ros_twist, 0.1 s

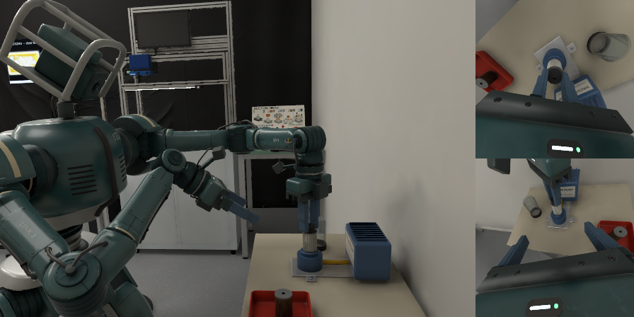R 458 107 169, 64 51 -58, 62 -78 0, 110. L 582 195 115, 0 0 -100, 44 90 0, 25. Base. Camera 814 -642 457, -44 88 -20, 90 44 -4

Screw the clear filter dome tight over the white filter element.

right_twist: {linear: {x: 0.000, y: 0.000, z: 0.000}, angular: {x: 0.00, y: 0.00, z: 0.00}}
right_gripper: {position: 0.110}
left_twist: {linear: {x: 0.000, y: 0.000, z: 0.000}, angular: {x: 0.00, y: 0.00, z: 0.00}}
left_gripper: {position: 0.000}
cmd_vel: {linear: {x: 0.000, y: 0.000}, angular: {z: 0.00}}
